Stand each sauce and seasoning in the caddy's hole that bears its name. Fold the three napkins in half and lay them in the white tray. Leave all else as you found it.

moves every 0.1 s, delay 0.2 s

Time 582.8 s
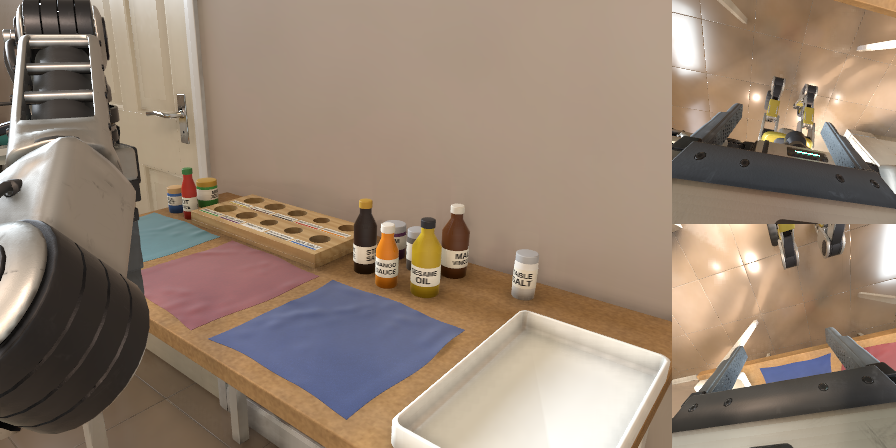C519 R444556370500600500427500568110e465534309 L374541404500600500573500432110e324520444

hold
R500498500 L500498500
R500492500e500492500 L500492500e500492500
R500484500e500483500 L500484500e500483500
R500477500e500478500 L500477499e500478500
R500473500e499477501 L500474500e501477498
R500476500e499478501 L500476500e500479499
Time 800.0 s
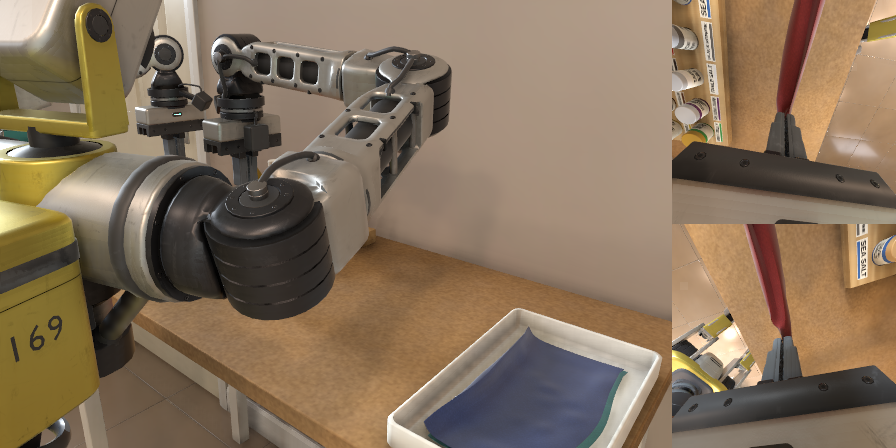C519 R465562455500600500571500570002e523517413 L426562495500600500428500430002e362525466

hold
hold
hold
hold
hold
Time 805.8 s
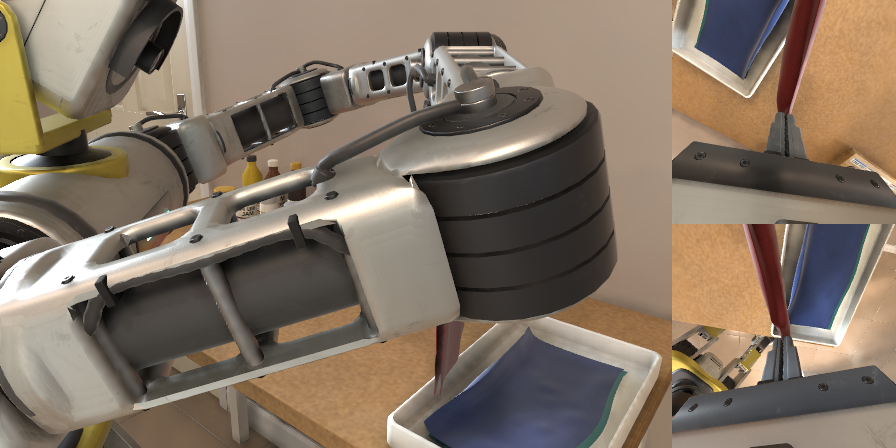C519 R529562378500600500595500470002e519517307 L545562432500600500405500530002e490524475

R509499491498505494500 L518499487498505495500
R511499488497507493500 L523499484497507493500
R512500487497508492500 L526500482497508492500
R513500486497508492500 L527500481497508492500
R514499486496508492500 L528499480496508491500
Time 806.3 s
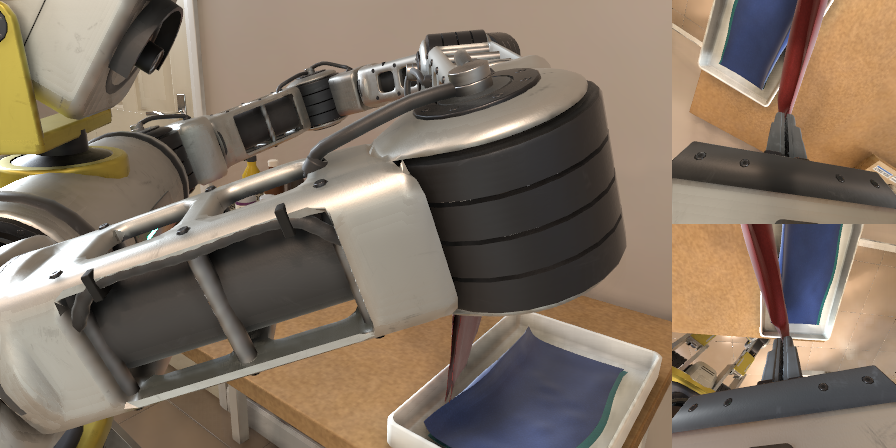C519 R533562374510599496592490462002e518515305 L554562425509599496408510538002e493525472

R514499487495508492500 L528499480496508491500
R513499488495508492500 L527500480496508492500
R513500487495508492500 L527500479495508492500e509500488
R514500487495508492500 L527499479495508492500e508500488
R514499488495508493500 L527498480495508492500
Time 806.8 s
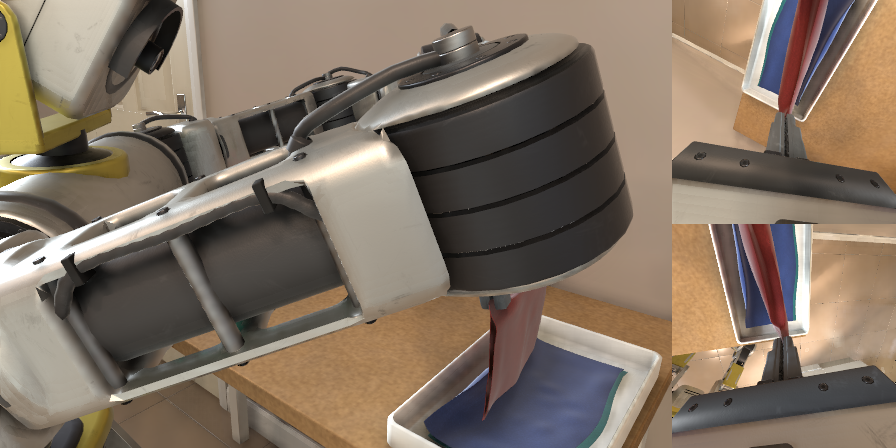C519 R540562367523596486582473450002e517512303 L569562414522596486418526550002e500526464

R514499488495508493500 L527500479495508492500
R515501488495507493500 L527501479495507492500
R515504487496505494500 L524504480496505494500
R514508487497504497500 L520508483497504496500
R513511488498502499500 L517511486498502498500
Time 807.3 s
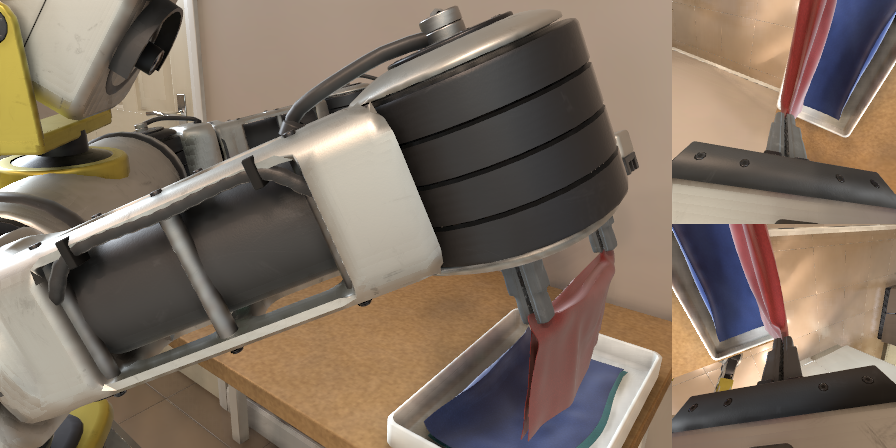C519 R547562360532591474571459443002e516510304 L582562404532591474429541558002e506528456

R512513490499501499500 L513513489
R506515495 L506515494
R499515500 L500515501
R494513506 L494513506
R491512508 L491512508
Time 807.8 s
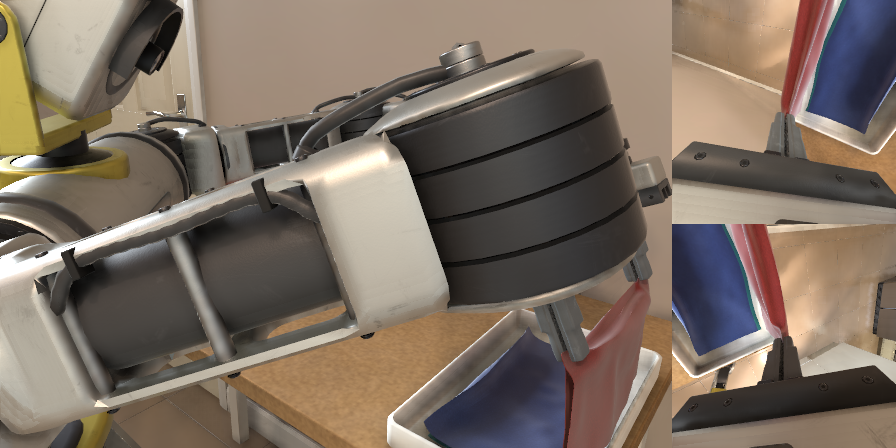C519 R554569355534589470567454441002e517513302 L590569397534589470433545559002e510532449

R490511508 L490511509
R490511508 L491511509
R490511509 L491511509
R490511509 L490510509
R490511508 L490510509e491501514
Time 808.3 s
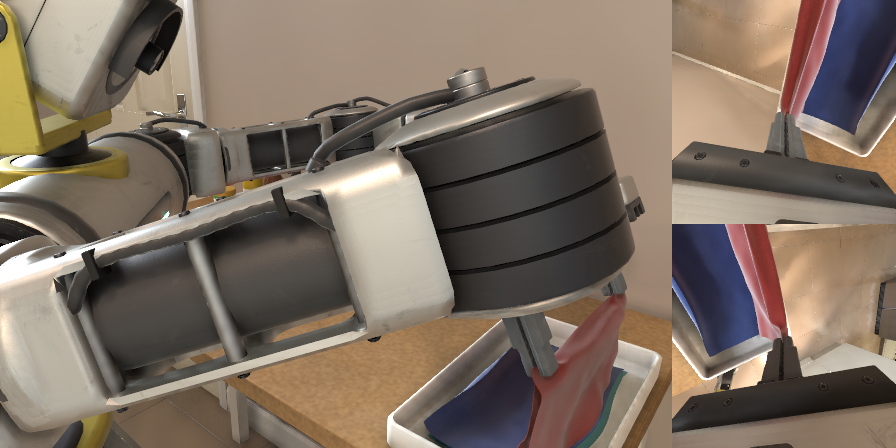C519 R549575359534589470567454441002e519516305 L586575401534589470433545559002e507536456

R490510508 L490511509
R490510508 L491511509
R490511509 L491511509
R491511509 L491511509
R491511508 L491511508
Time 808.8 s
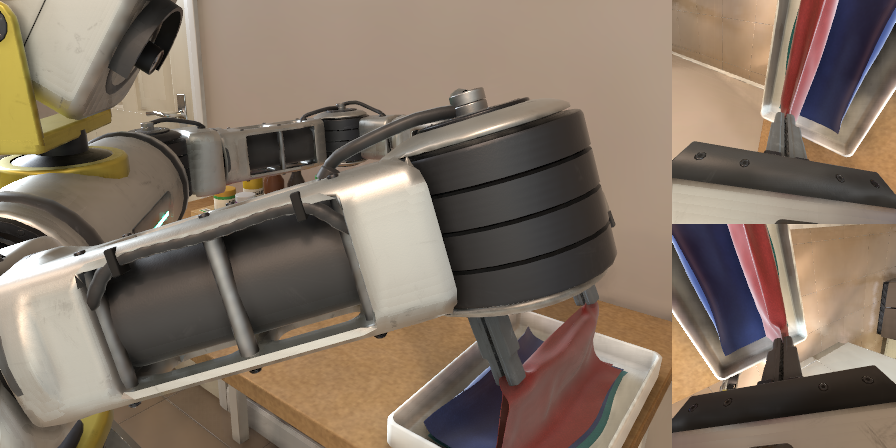C519 R543581364534589470567454441002e520518309 L580582406534589470433545559002e503538463

R491511508 L491511508
R491511507 L491511508
R492511507 L492511507
R492511507 L492511507
R492511506 L493511507
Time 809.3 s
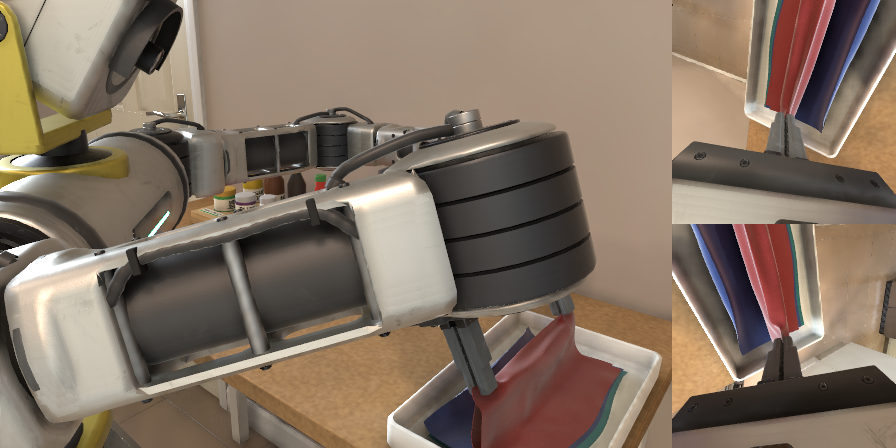C519 R538587368534589470567454441002e520521314 L575587410534589470433545559002e498541468

R492511506 L493510507
R493511506 L493511506
R493510506 L493511506
R493511506 L493511506
R493511506 L493510507
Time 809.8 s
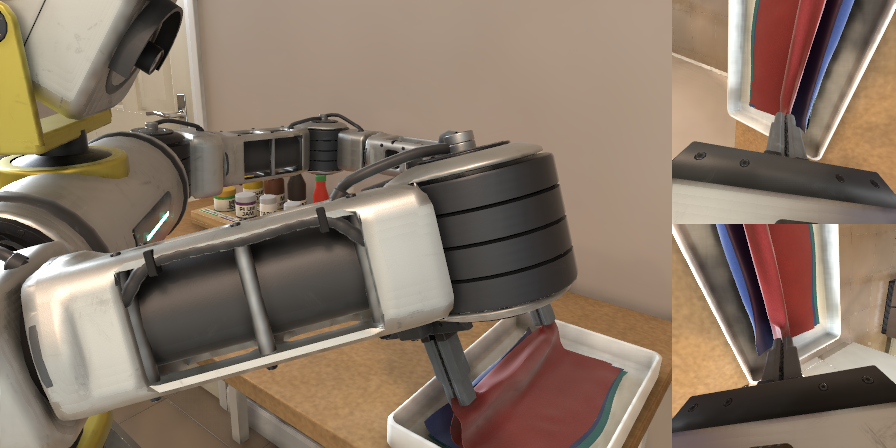C519 R534594372534589470567454441002e521525319 L571594414534589470433545559002e495544473

R493510506 L494510506
R494508505 L495509505
R497505503 L497505503
hold
hold
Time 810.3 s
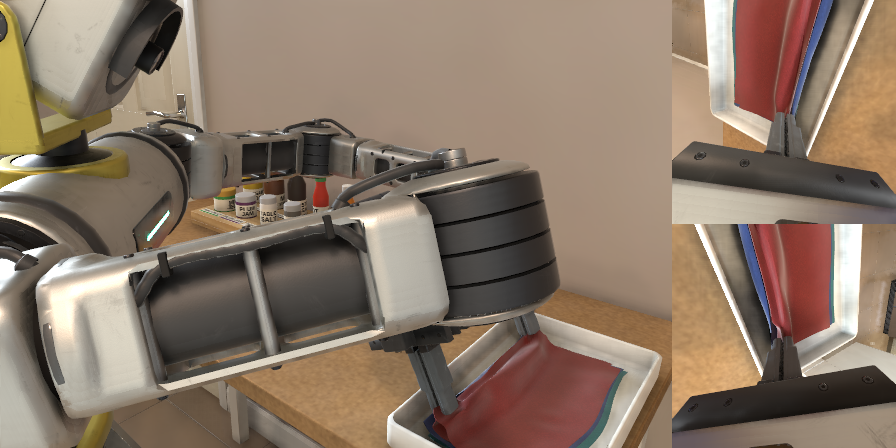C519 R531599375534589470567454441002e520528323 L568599417534589470433545559002e491546476

hold
R500500500500500500517 L500500500500500500517
hold
hold
hold
hold
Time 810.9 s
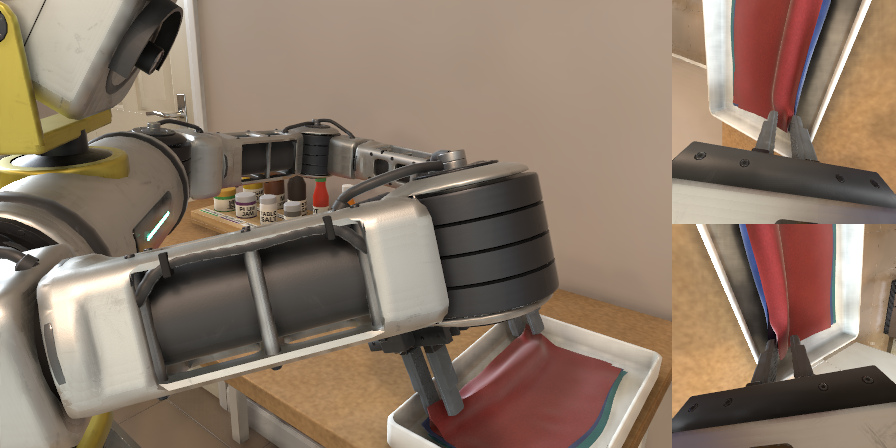C519 R531599375534589470567454441019e520528323 L568599417534589470433545559019e491546476

hold
R498496501 L498496501
R497491502 L497491502
R496488503 L497488504
R496488504 L496487504
R496487504 L496487503
R496487503501500501500 L496487503
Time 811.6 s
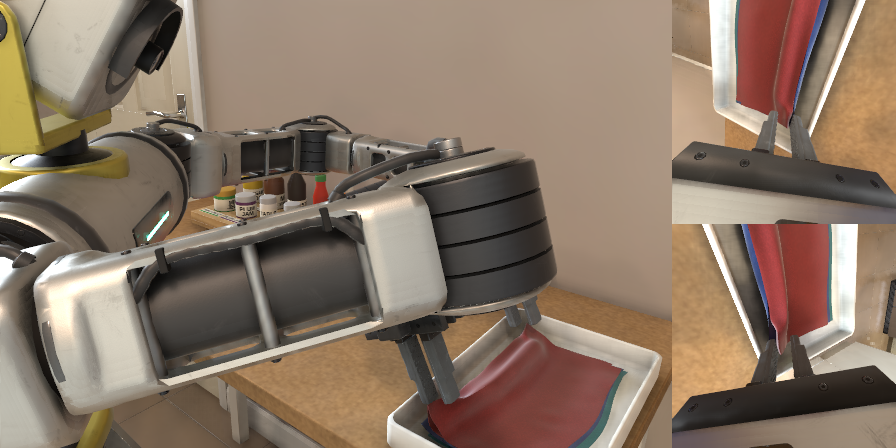C519 R530595376534589470567454441019e520527324 L567595418534589470433545559019e490545477

R497485503502500502500 L496486504501500501500e499489502
R497483503502500502540 L496483503502500503540e501488500
R496479503503500504540 L496479503504500504540
R496476503504499505540 L495475503505500505540
R496473502505498506525 L494473504505498506528
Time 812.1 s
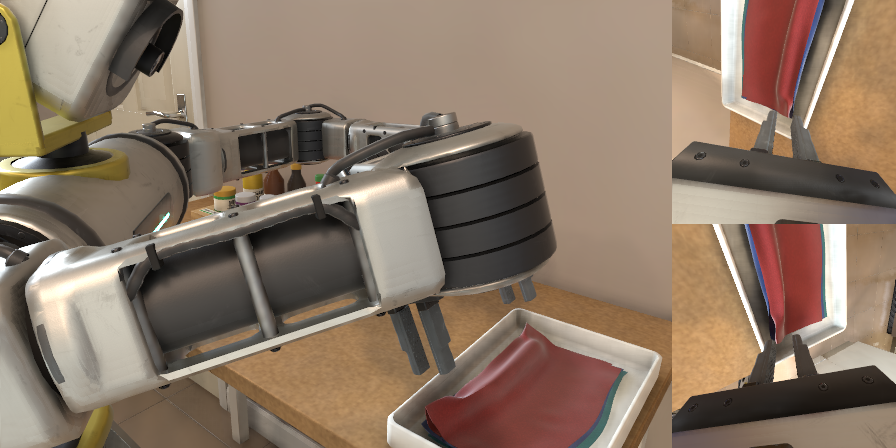C519 R528588378533590472568457440025e519523323 L564588420532590472432543559021e488541478

R496471501506498507500 L493471504506497507500
R497472501506497508500 L492472504506497508500
R497474500505497507500 L493474504506497507500
R498480500504498505500 L494480503504498505500
R498487500503498504500 L496486501503499504500
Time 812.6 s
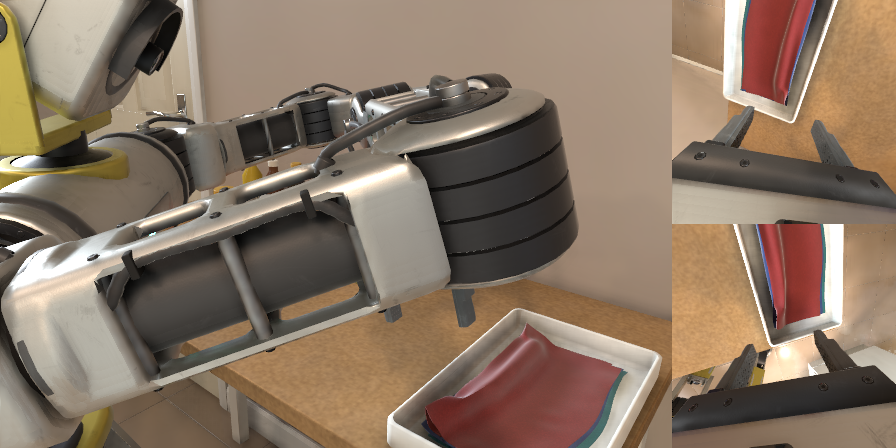C519 R525571379521596483575474440080e519518317 L560571422521596483425527560080e492533475

R499494500 L498494501
hold
L500500501
hold
hold
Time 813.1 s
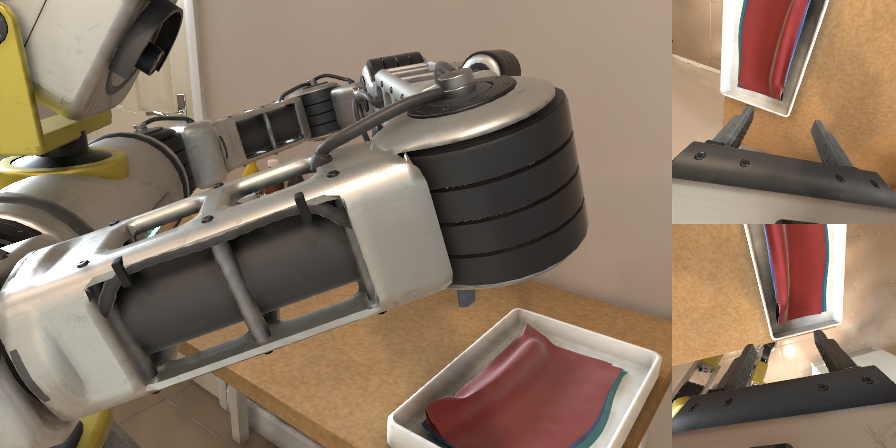C519 R525566379516598487578479441080e519517314 L559566423517598487423521560080e494529472

hold
R500500500
hold
hold
hold
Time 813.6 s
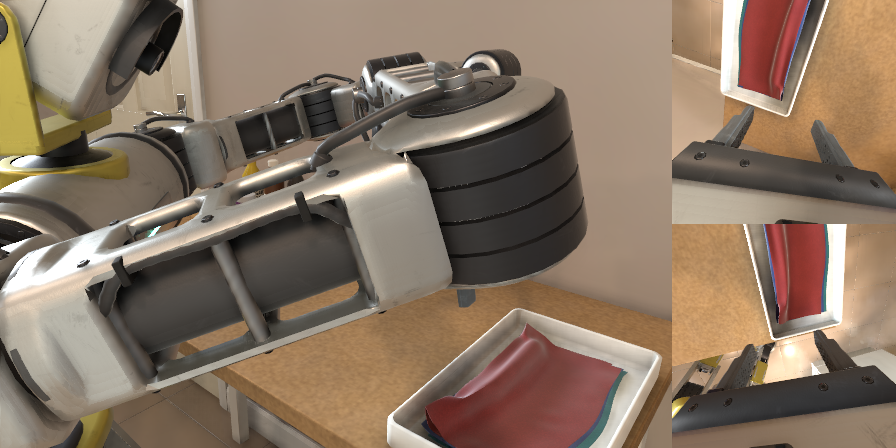C519 R525566379517598487578479441080e519517314 L559566423517598487423521560080e494529472

hold
hold
hold
hold
hold
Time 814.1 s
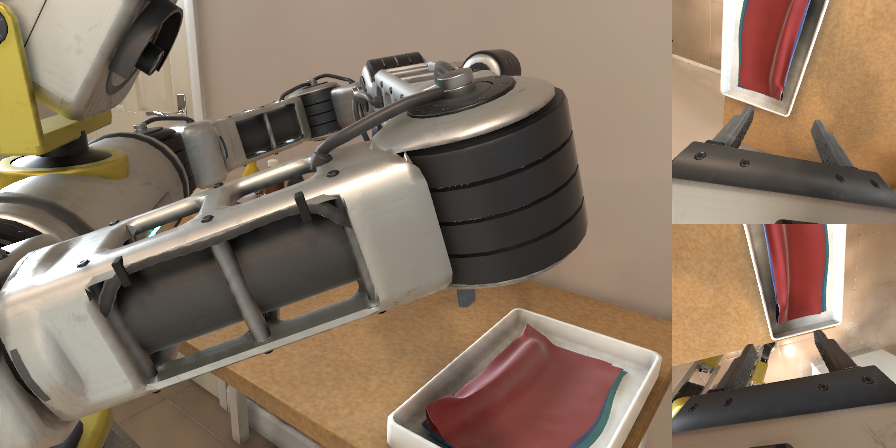C519 R525566379517598487578479441080e519517314 L559566423517598487423521560080e494529472

done
